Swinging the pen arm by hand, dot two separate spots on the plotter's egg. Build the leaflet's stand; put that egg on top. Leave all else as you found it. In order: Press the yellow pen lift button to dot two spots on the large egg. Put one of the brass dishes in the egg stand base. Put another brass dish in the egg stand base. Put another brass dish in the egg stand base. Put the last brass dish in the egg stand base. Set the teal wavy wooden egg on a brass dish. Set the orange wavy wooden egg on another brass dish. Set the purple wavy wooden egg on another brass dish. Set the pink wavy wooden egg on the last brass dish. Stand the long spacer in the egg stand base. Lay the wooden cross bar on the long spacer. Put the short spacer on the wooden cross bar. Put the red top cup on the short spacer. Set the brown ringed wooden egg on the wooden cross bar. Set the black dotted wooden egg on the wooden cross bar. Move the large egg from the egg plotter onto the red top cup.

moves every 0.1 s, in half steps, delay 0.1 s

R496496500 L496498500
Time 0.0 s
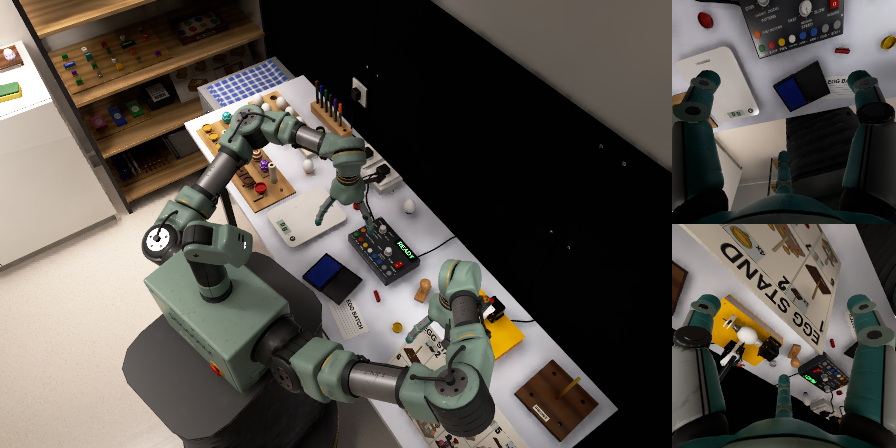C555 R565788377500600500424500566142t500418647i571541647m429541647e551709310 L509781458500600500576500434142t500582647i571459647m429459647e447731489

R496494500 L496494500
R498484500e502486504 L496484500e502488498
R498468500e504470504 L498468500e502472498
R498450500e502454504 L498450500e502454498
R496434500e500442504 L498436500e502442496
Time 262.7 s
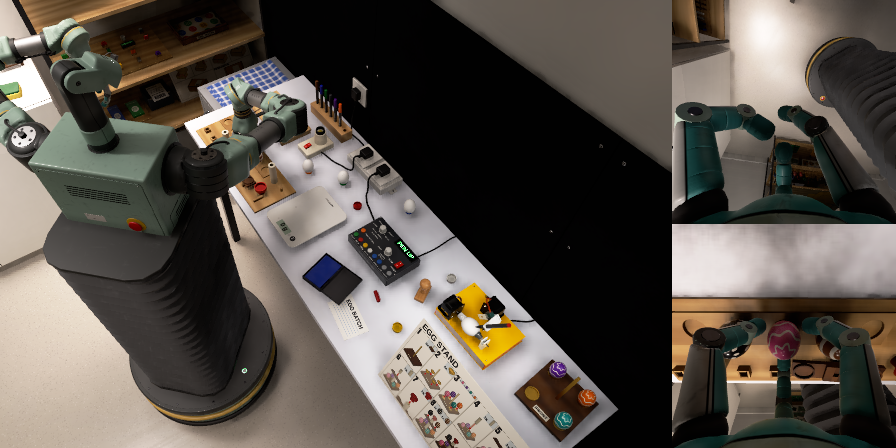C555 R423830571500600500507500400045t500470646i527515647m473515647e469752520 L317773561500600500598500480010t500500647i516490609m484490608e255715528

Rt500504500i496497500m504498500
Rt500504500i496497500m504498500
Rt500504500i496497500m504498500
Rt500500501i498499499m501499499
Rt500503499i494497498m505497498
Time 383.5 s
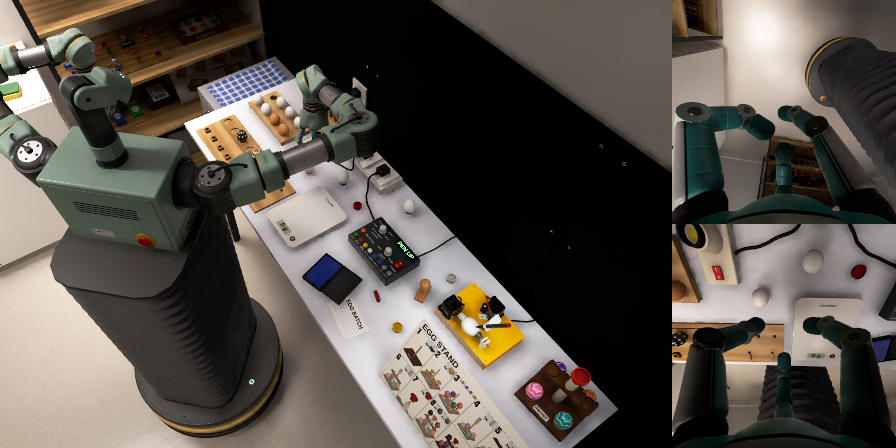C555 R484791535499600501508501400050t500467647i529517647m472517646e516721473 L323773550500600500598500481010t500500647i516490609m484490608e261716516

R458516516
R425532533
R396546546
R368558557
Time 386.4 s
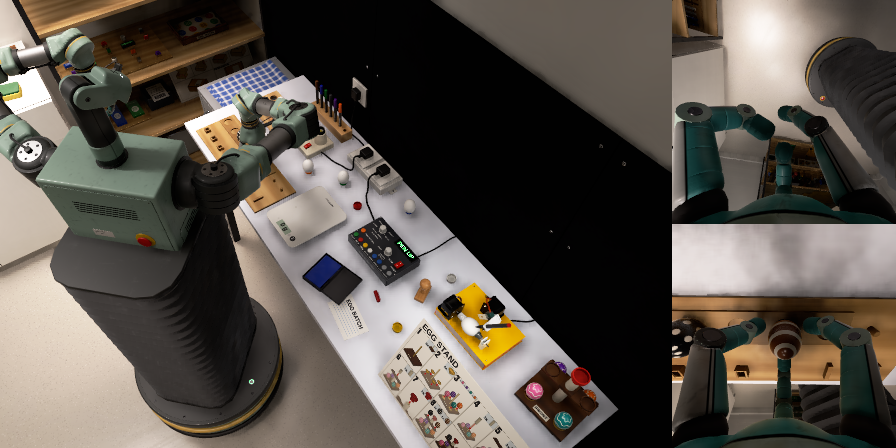C555 R431831559500600500508500400049t500468647i529517647m472517646e477748511 L323773550500600500598500481010t500500647i516490609m484490608e261716516

R503498497
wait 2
Rt500506500i496497500m504498500
hold
Rt500506500i496497500m504498500
Rt500506500i495498500m504498500
Rt500506500i495498500m503498500
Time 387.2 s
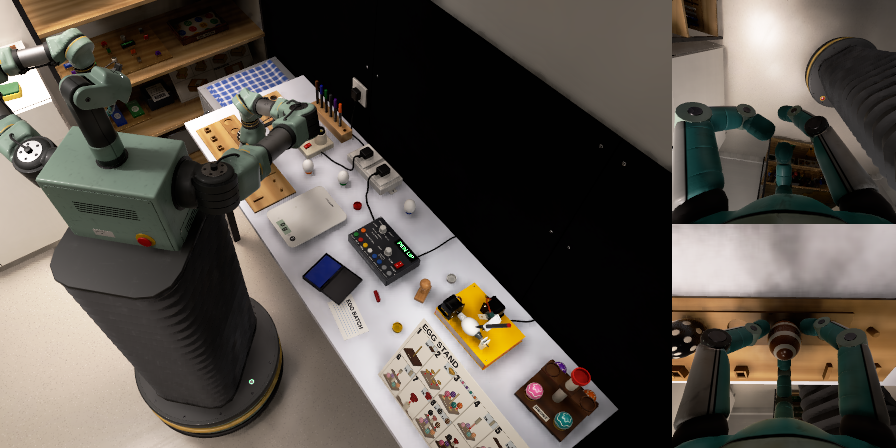C555 R431831559500600500508500400040t500474647i525514647m475515646e477748511 L323773550500600500598500481010t500500647i516490609m484490608e261716516

Rt500503500i495498500m504497500
Rt500503499i497498499m503498499
Rt500506497i493495496m507496497
Rt500510495i489493494m511494495
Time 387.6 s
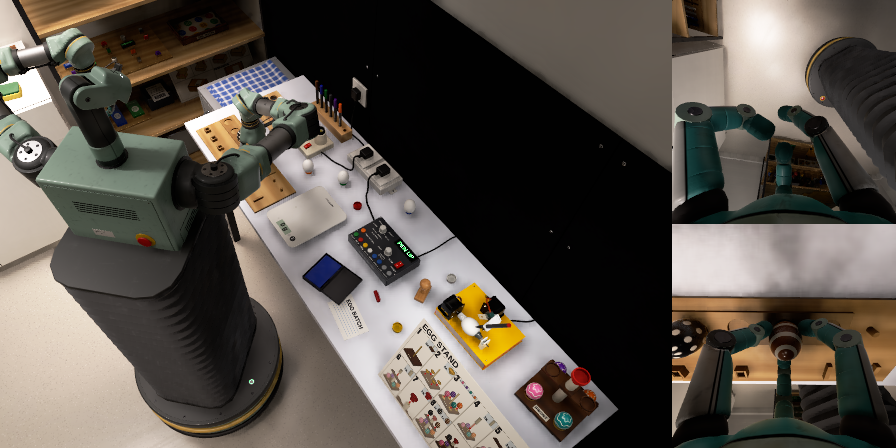C555 R431831559500600500508500400036t500476647i523514647m477514647e477747511 L323773550500600500598500481010t500500647i516490609m484490608e261716516

hold
R501496499
Rt500508497
R501492499m510493496
R500486497
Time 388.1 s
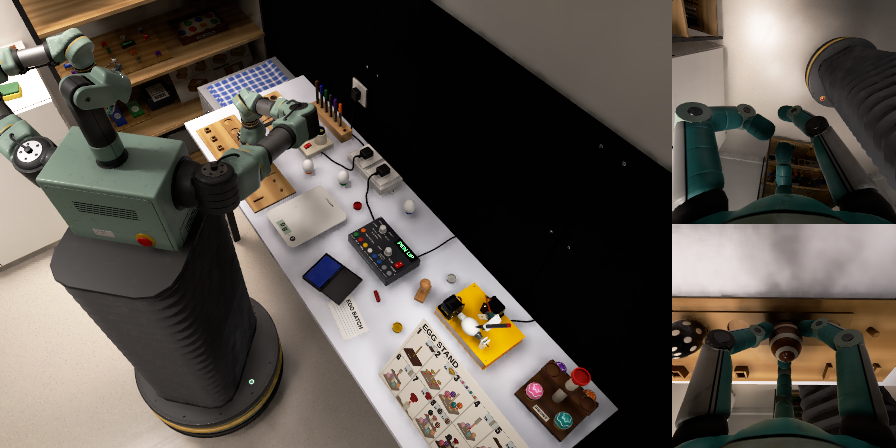C555 R431831559500600500508500400034t500478646i523513646m478514646e477748511 L323773550500600500598500481010t500500647i516490609m484490608e261716516

R500476497
R500466497
R516450491
R543432479
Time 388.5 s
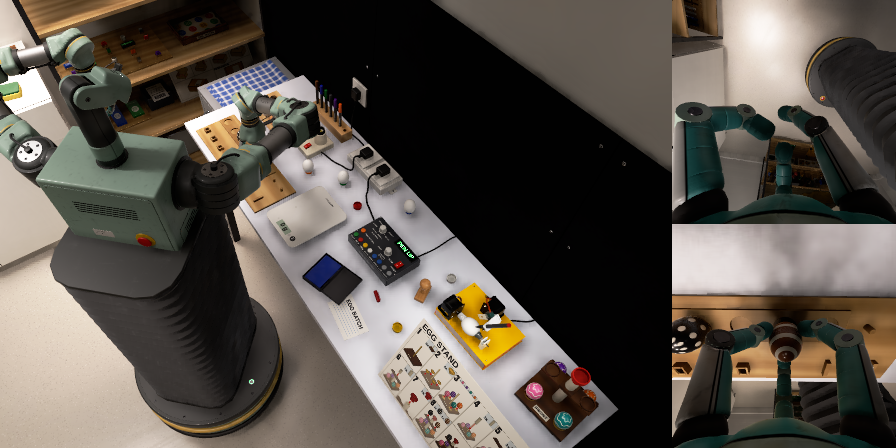C555 R431828559500600500508500400034t500477646i522513646m477513646e478746511 L323773550500600500598500481010t500500647i516490609m484490608e261716516

R580414463
R611406450
R630400441
R639396436m511494496
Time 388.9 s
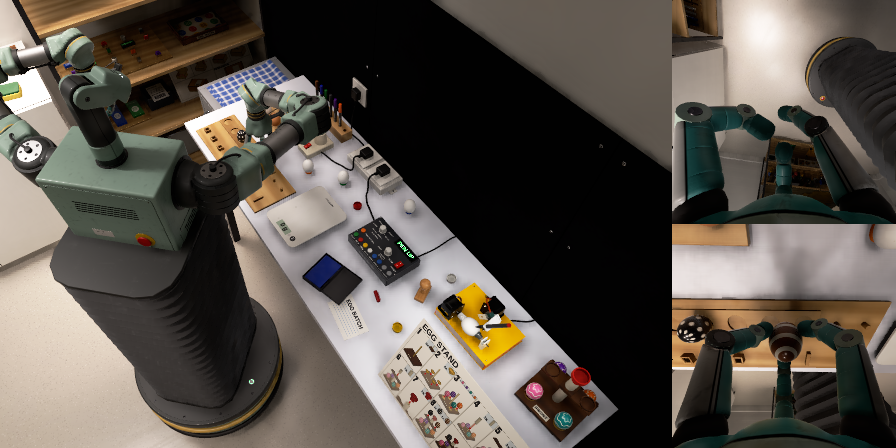C555 R440817555500600500508500400034t500477646i522513646m477513646e488738507 L323773550501600500598499481010t500500647i516490609m484490608e261716516

R642396433
R645398433
R642410436
R636424439
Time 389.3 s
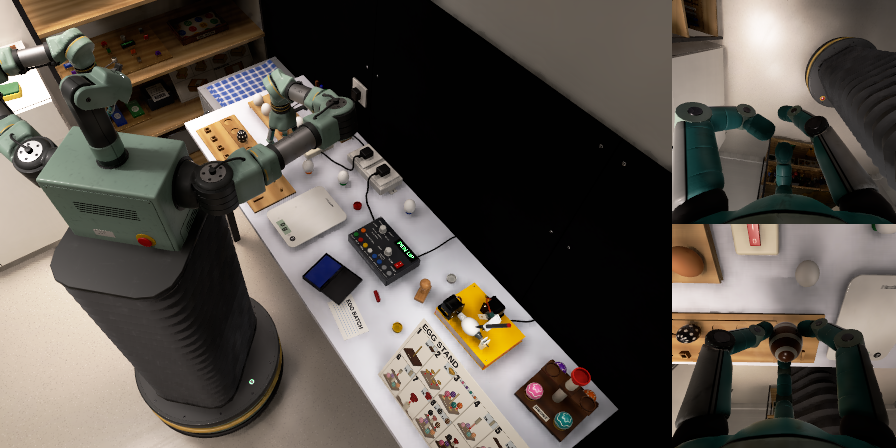C555 R462802546500600500508500400034t500477646i522513646m478514646e504727491 L323773550500600500598500481010t500500647i516490609m484490608e261716516

R617444445
R594462455
R564478469
R536488481
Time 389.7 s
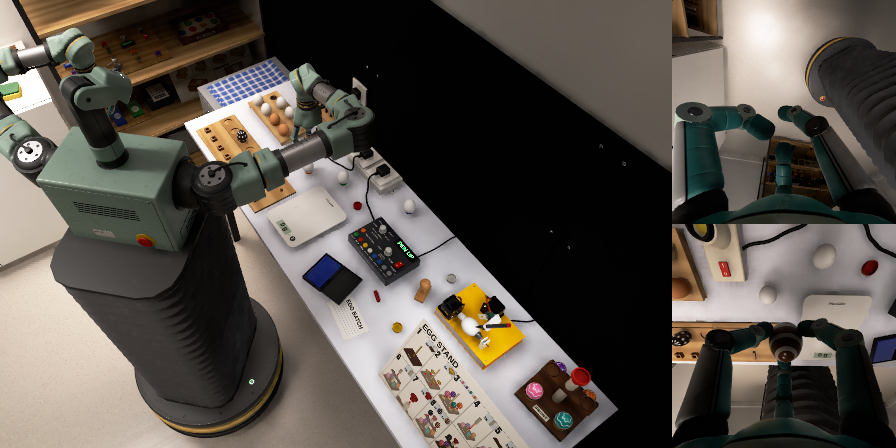C555 R481792538500600500508500400034t500477646i522513646m478514646e514721476 L323773550500600500598500481010t500500647i516490609m484490608e261716516

hold
hold
R500496497
hold
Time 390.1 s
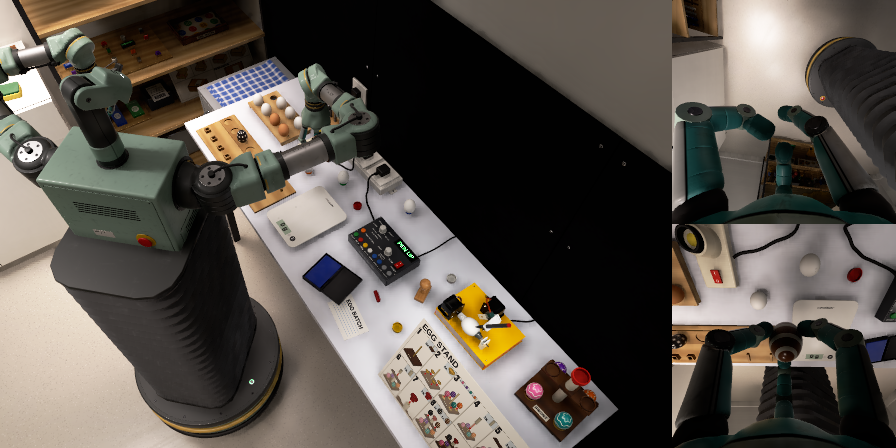C555 R486791536500600500508500400034t500477646i522513646m478514646e516721473 L323773550500600500598500481010t500500647i516490609m484490608e261716516

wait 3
R497498500
Ri490494496m512494495
hold
hold
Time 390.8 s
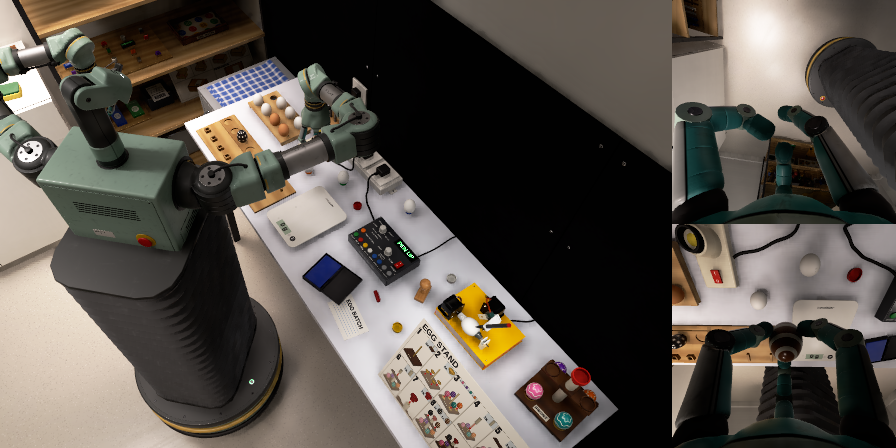C555 R486791536500600500508500400034t500477646i522513646m478514646e516721473 L323773550500600500598500481010t500500647i516490609m484490608e261716516

hold
B499499500
B496497500
B492493500
B488488500
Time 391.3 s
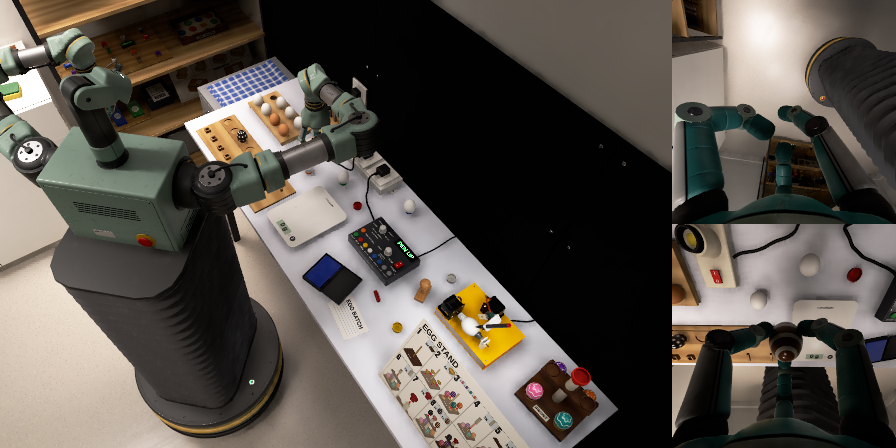C555 R486791536500600500508500400034t500477646i523513646m478514646e516721472 L323773550500600500598500481010t500500647i516490609m484490608e261716515

B483484500
B479480500
B475476500
B471473500
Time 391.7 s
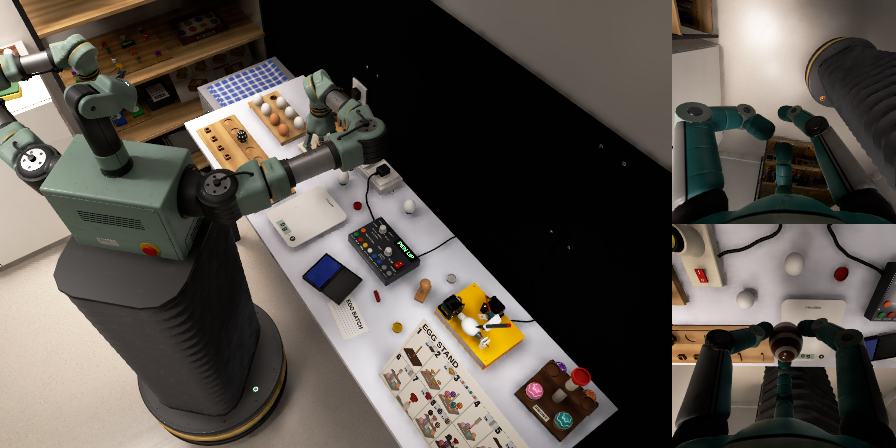C555 R491791528500600500508500400034t500477646i523513646m478514646e521721464 L328773542501600500598499482010t500500647i516490609m484490608e266716508

B467470500
B464466500
B461463500
B458460500
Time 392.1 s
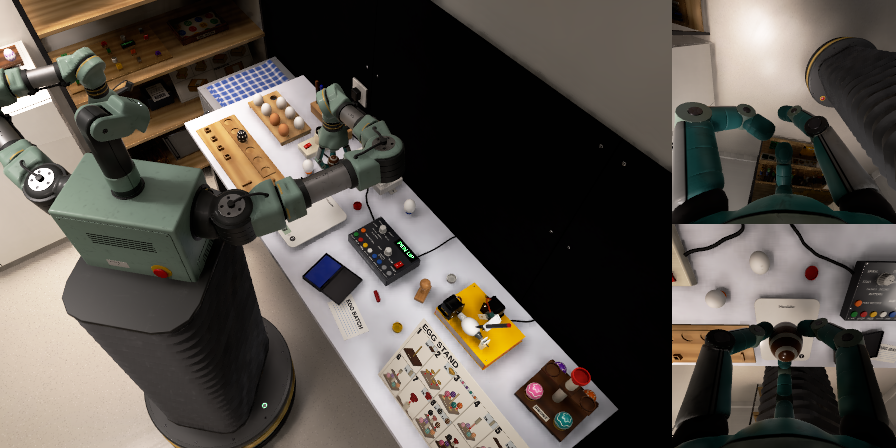C555 R500791512500600500508500400034t500477646i523513646m478514646e531721449 L338773527501600500598499481010t500500647i516490609m484490608e276716492

B455458500
B452455501
B450453501
B448452500
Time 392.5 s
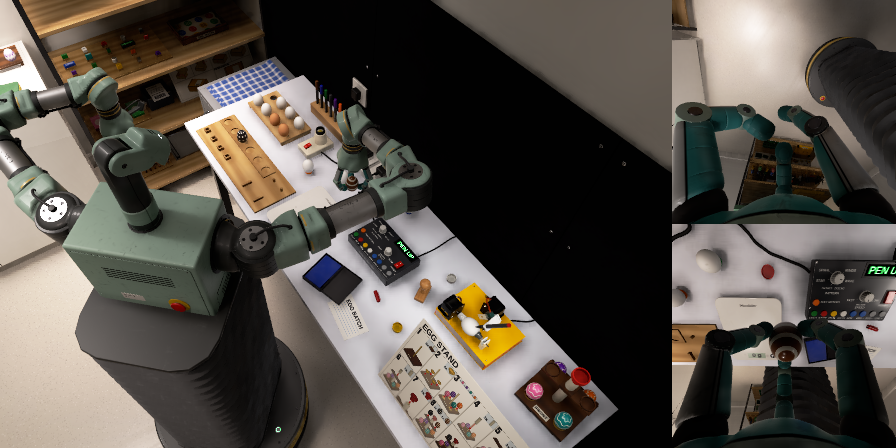C555 R514791491500600500508500400034t500477646i523513646m478514646e545721428 L352773505500600500598500482010t500500647i516490609m484490608e290716471

B447451500
B446449500
B445448500
B444447500
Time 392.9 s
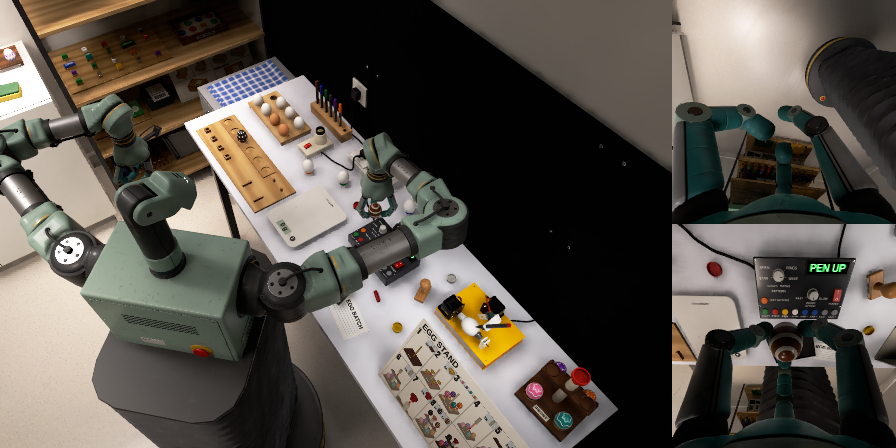C555 R531791466500600500508500400034t500477646i523513646m478514646e561721403 L368773479500600500598500482010t500500647i516490609m484490608e306716445

Ri489495496 B444447500
R500496497 B444447500
B444448500
B445449501
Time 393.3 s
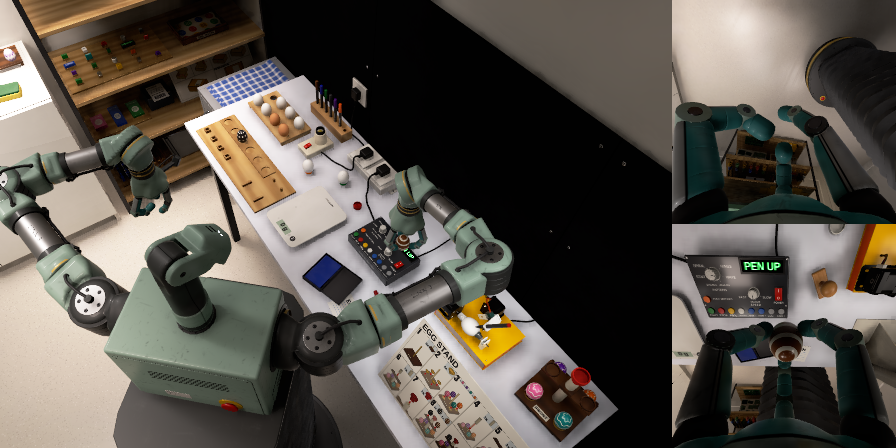C555 R549791438500600500508500400034t500477646i523513646m478514646e579721376 L386773452500600500598500482010t500500647i516490609m484490608e324716418

B447450500
B448451500
B450453500
B452455501
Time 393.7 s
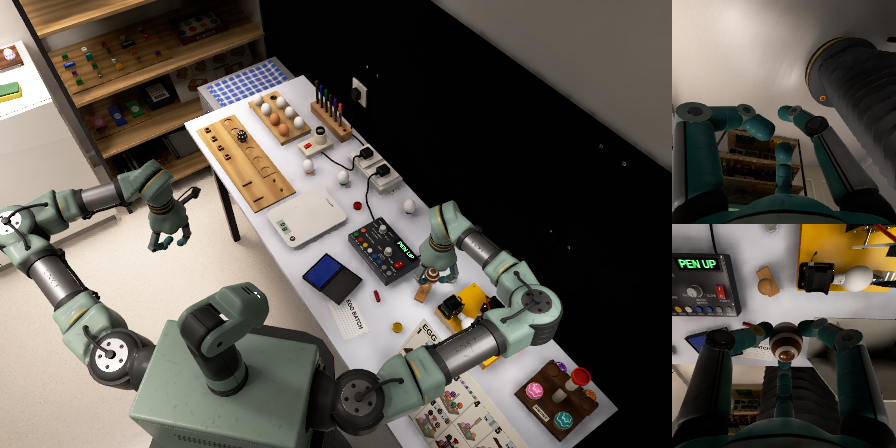C555 R566791412500600500508500400034t500477646i523513646m478514646e596721350 L403773426500600500598500482010t500500647i516490609m484490608e341716392

B454457500
B457460500
B460463500
B464466500
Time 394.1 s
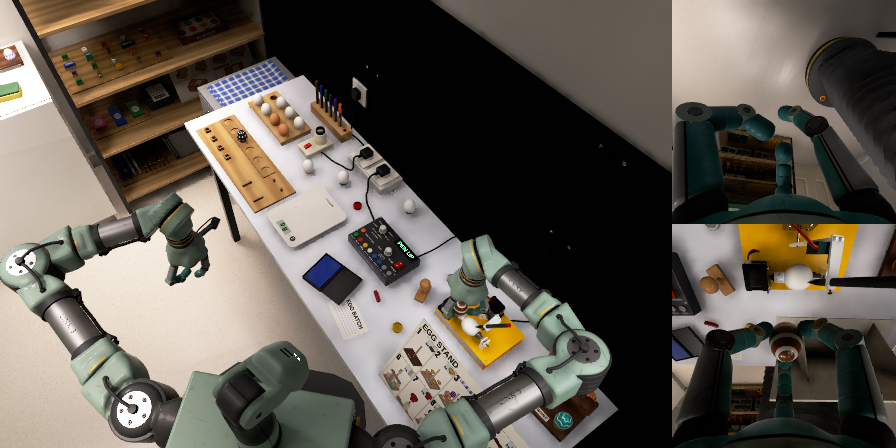C555 R580791390500600500508500400034t500477646i523513646m478514646e610721328 L418773404500600500598500482010t500500647i516490609m484490608e355716370

B467469500
B470472500
B474476500
B478479500
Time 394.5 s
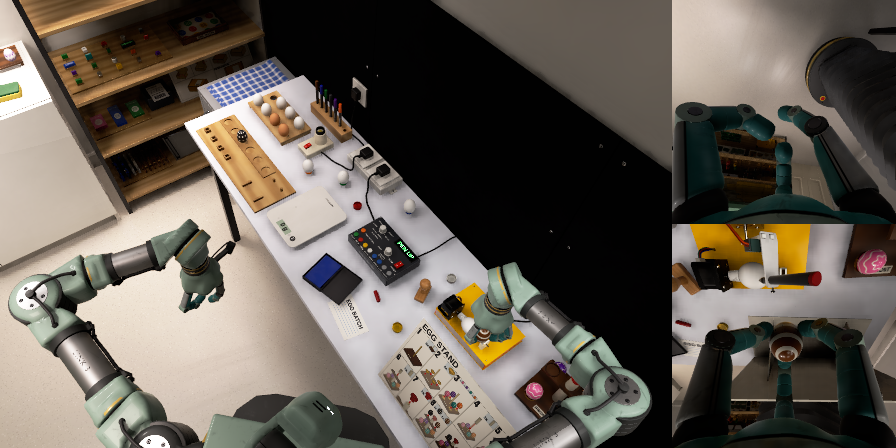C555 R591791374500600500508500400034t500477646i523513646m478514646e621721311 L428773388500600500598500482010t500500647i516490609m484490608e366716354

B483483500
B487487500
B491492500
B495496500
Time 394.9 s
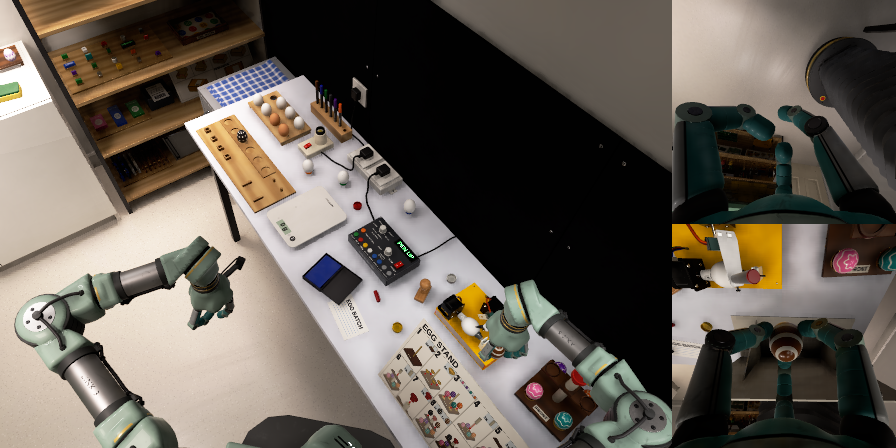C555 R597791365500600500508500400034t500477646i523513646m478514646e627721303 L434773378500600500598500482010t500500647i516490609m484490608e372716345

hold
hold
hold
hold
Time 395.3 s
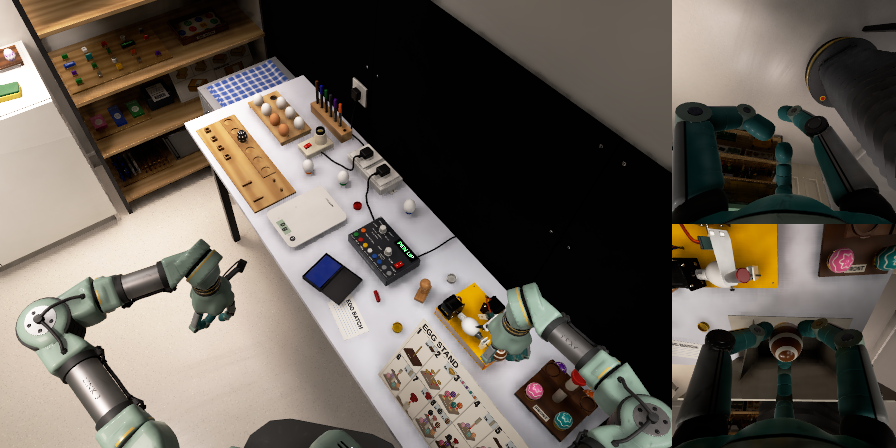C555 R597791364500600500508500400034t500477646i523513646m478514646e628721301 L435773378500600500598500482010t500500647i516490609m484490608e373716343

hold
R518492487500504500500
R537486478500508500500
R570476461500516500500
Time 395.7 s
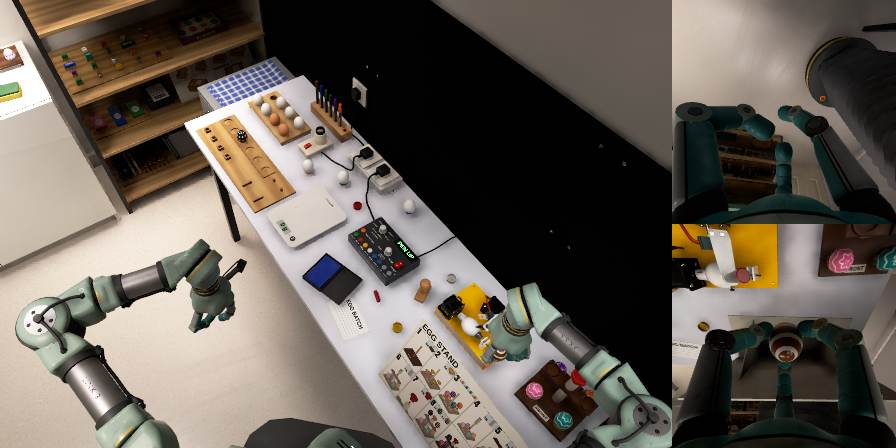C555 R598791363500600500508500400034t500477646i523513646m478514646e628721301 L435773377500600500598500482010t500500647i516490609m484490608e373716343

R599466448500522500500
R628458433500528500500
R646452423500532500500
R656450416500534500500
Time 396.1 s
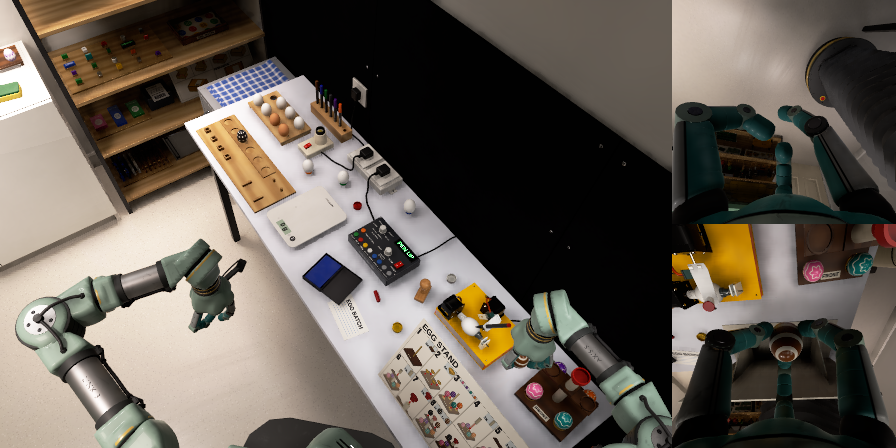C555 R611787357500600500498500400034t500477646i523513646m478514646e632720290 L435773378500600500598500482010t500500647i516490609m484490608e373716343

R660448412500536500500
R660450412500536500500
R657460415500536500500
R628510430500530500500
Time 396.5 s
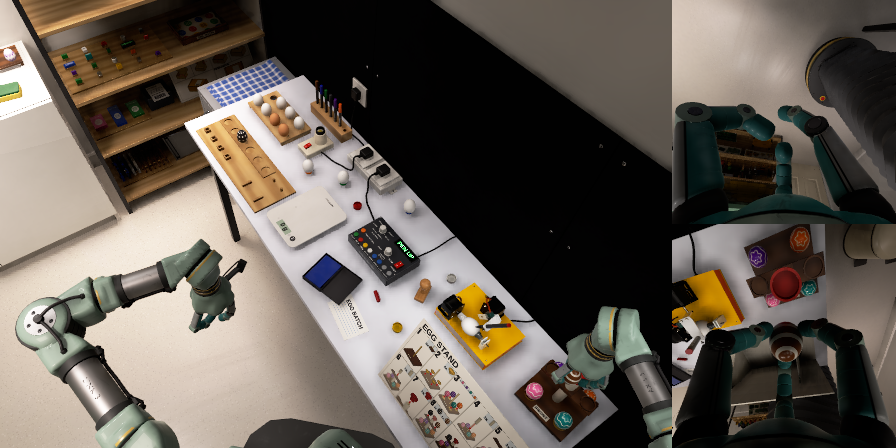C555 R635779345500600500480500402034t500477646i523513646m478514646e636720274 L435773377500600500598500482010t500500647i516490609m484490608e373716343

R593566451499522499500
R548608481
R515620508
R496604520
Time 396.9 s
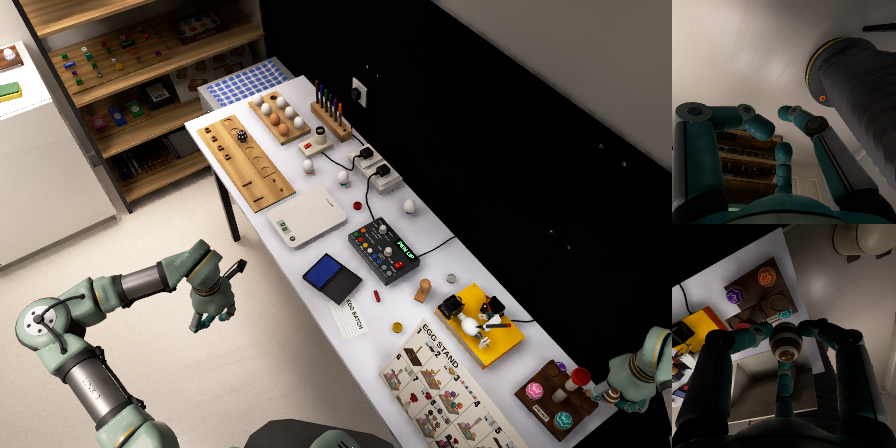C555 R652785336499600500467500406034t500477646i523513646m478514646e637723268 L435773377500600500598500482010t500500647i516490609m484490608e373716343

R489580518501502499500
R491550511e497506521 Le501500501
hold
hold
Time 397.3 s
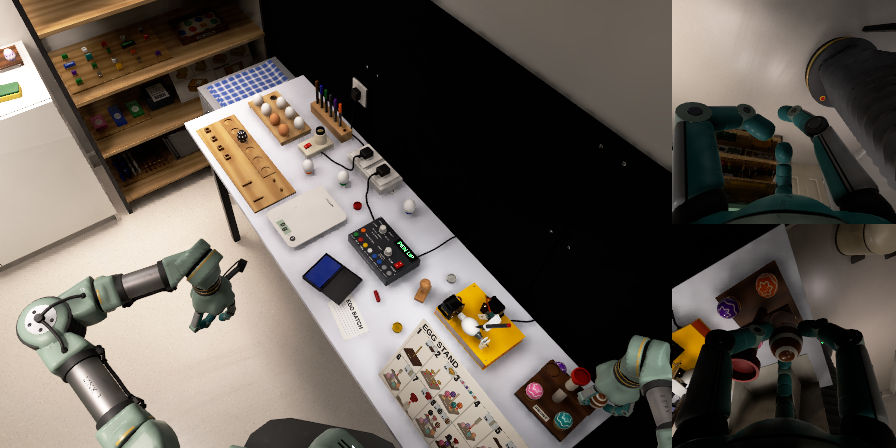C555 R652800339500600499466499406034t500477646i523513646m478514646e636726272 L435773378500600500598500482010t500500647i516490609m484490608e373716343

hold
Rt500507497m512493494
hold
hold
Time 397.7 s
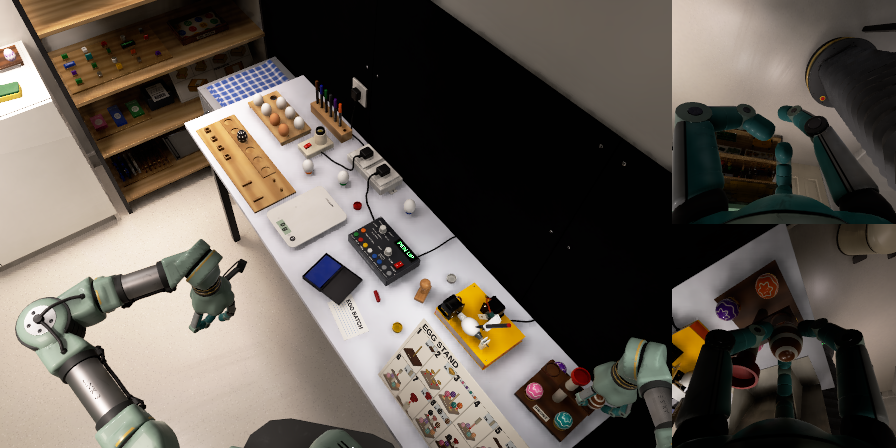C555 R652801339500600500465500406034t500477646i523513646m478514646e636726272 L435773377500600500598500482010t500500647i516490609m484490608e373716343

Rt500505499i492497498m507495497
hold
R497502500
R497508503500498500500m508496497
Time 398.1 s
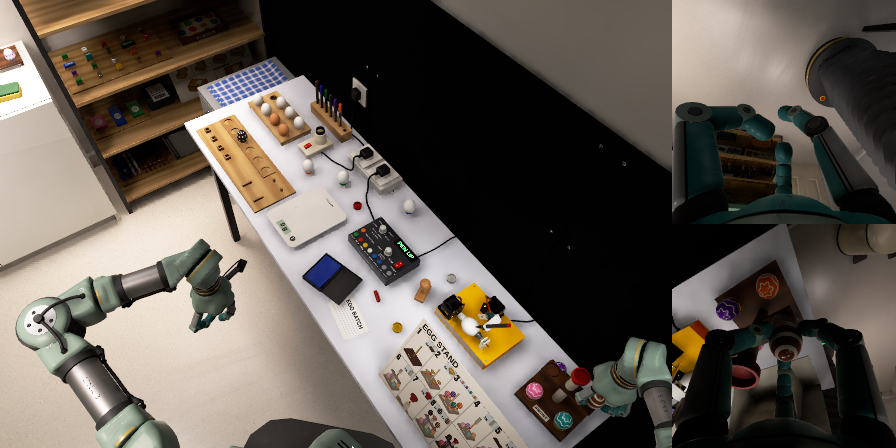C555 R652801340500600500465500406035t500477647i523513647m478513646e636726272 L435773377500600500598500482010t500500647i516490609m484490608e373716343

R497514503
R497516503
R497516500
R497516500
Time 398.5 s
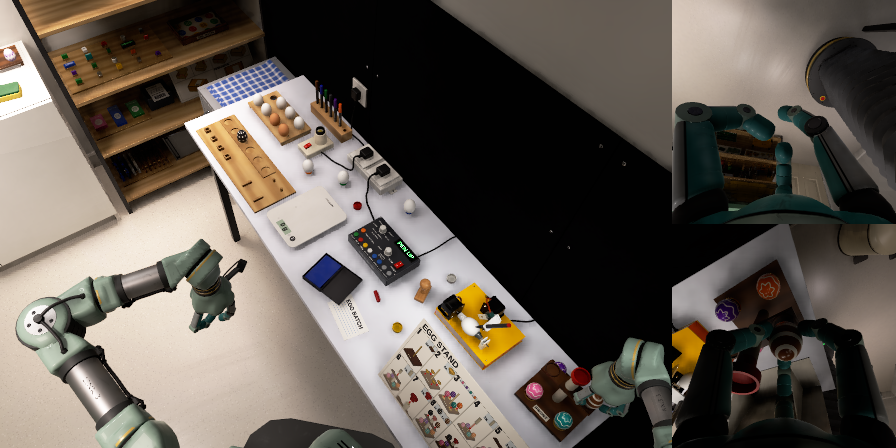C555 R652803340500600500466500406035t500477647i523513647m478513646e636726273 L435773377500600500598500482010t500500647i516490609m484490608e373716343

R499512499
hold
hold
hold
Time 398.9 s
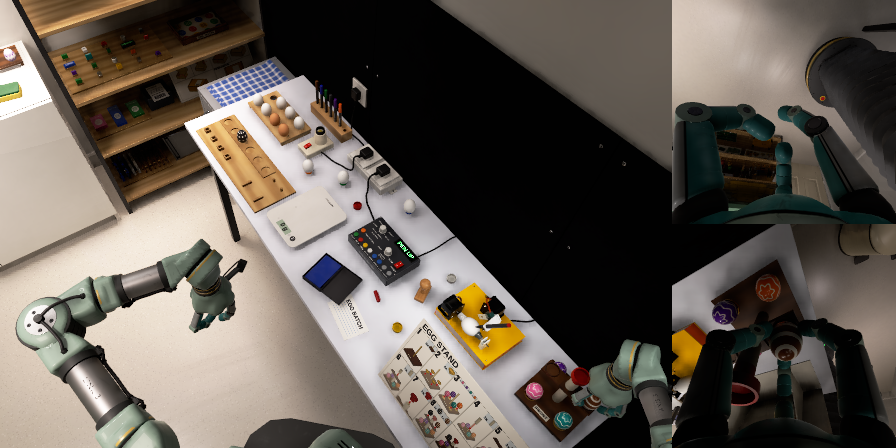C555 R652806340500600500466500406035t500477647i523513647m478513646e636727274 L435773377500600500598500482010t500500647i516490609m484490608e373716343

hold
Rt500503499i496498499m504498499
Rt500499500i499500500m501500500
Rt500498500i501501500m499501500
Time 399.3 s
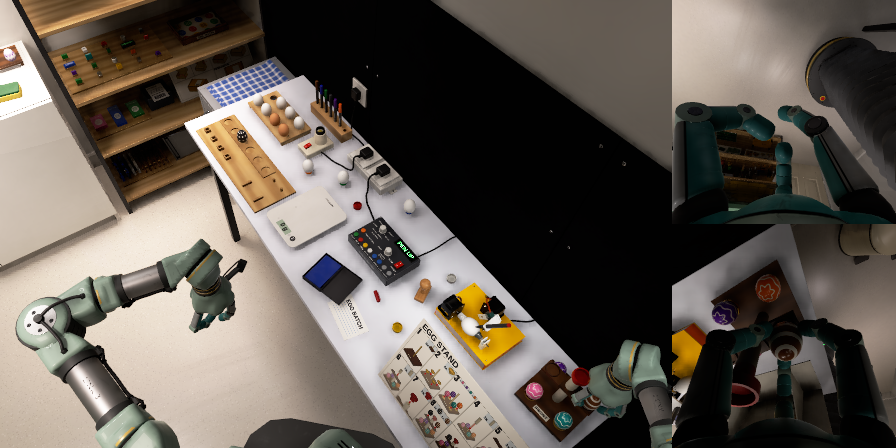C555 R652806340500600500466500406035t500477647i523513647m477513646e636727274 L435773377500600500598500482010t500500647i516490609m484490608e373716343

Rt500497500i502501500m498501500
Rt500496500i503502500m497502500
Rt500492500i505503500m494503500
Ri503502499m495502500
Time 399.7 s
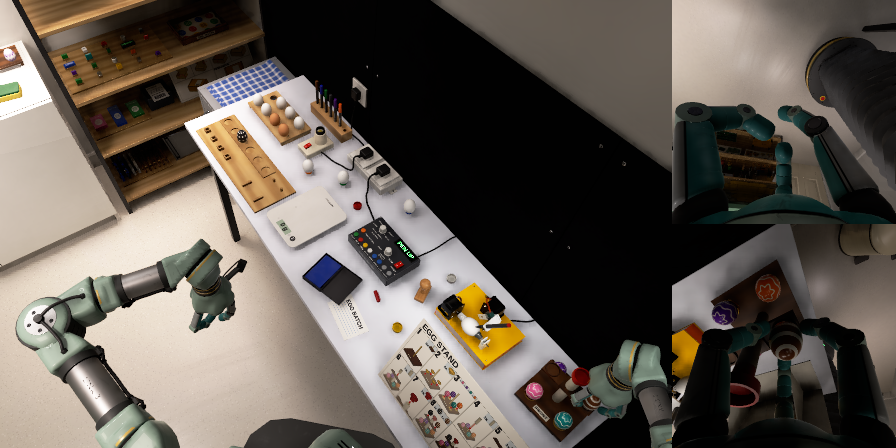C555 R652806340500600500466500406042t500472647i526515647m475515646e636727274 L435773377500600500598500482010t500500647i516490609m484490608e373716343

Rt500496499m498500500
hold
Rm501500500
R497494497
hold
R499480499
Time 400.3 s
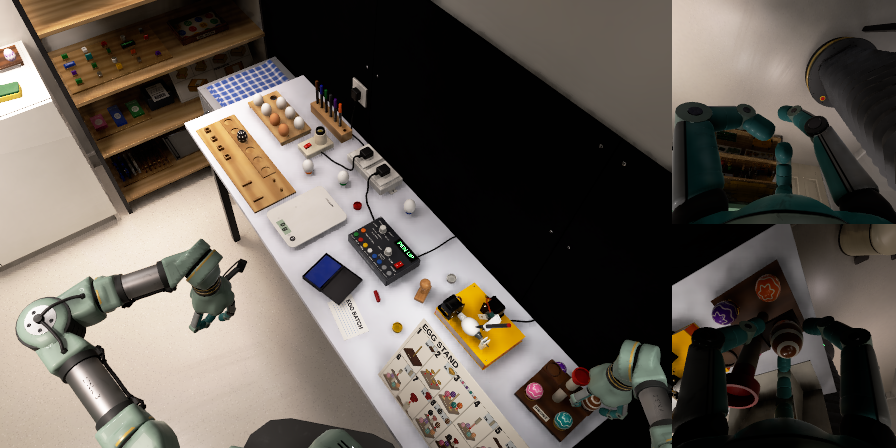C555 R652806340500600500466500406049t500467646i528516646m472516646e636727274 L435773377500600500598500482010t500500647i516490609m484490608e373716343

R497454500
R497422500
R497396500
R483384505
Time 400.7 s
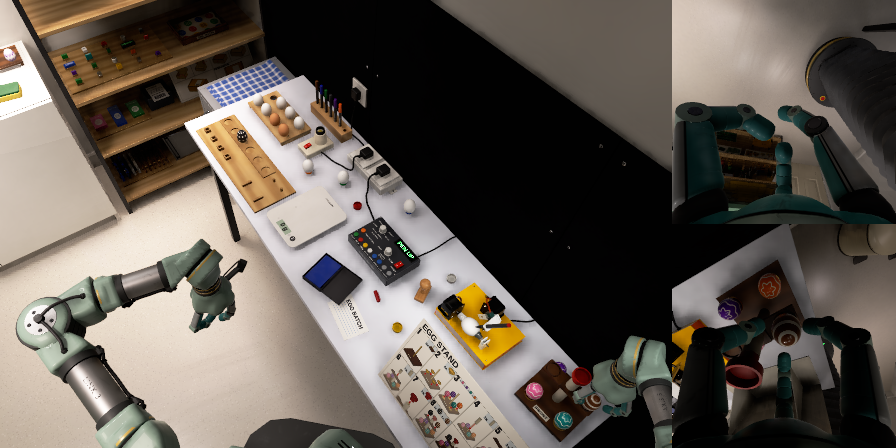C555 R652799340500600500466500406049t500467646i528516646m472517646e636726273 L435773377500600500598500482010t500500647i516490609m484490608e373716343

R458386513
R423408529
R387440545
R361468558
